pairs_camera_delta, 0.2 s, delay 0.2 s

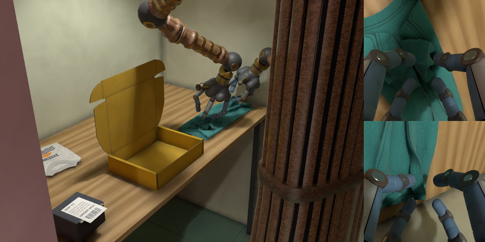R 262 -132 2038, -48 59 65, -7 -77 64, 50, tips 0 -34 179, 34 0 179, 0 35 179, -34 0 179. L 110 -40 1843, -35 73 59, -89 -46 4, 51, tips 0 35 179, 34 0 179, 0 -35 179, -34 0 179. Base. Camera 829, -1 -90 -43

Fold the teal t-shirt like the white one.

R: position x=+10 y=-14 z=-17 rotation rx=-4.8 ry=+3.1 rz=-6.4 grip=-1 thumb thumb_x=+0 thumb_y=+1 thumb_z=+0 index index_x=+0 index_y=+0 index_z=+0 middle middle_x=+0 middle_y=-1 middle_z=+0 ring ring_x=+1 ring_y=+0 ring_z=+0 | L: position x=+2 y=-24 z=-6 rotation rx=-1.7 ry=-3.0 rz=-7.9 grip=-1 thumb thumb_x=+0 thumb_y=+0 thumb_z=+0 index index_x=+0 index_y=+0 index_z=+0 middle middle_x=+0 middle_y=+0 middle_z=+0 ring ring_x=+0 ring_y=+0 ring_z=+0 | base forward=+0 left=+0 turn_left=+0.0
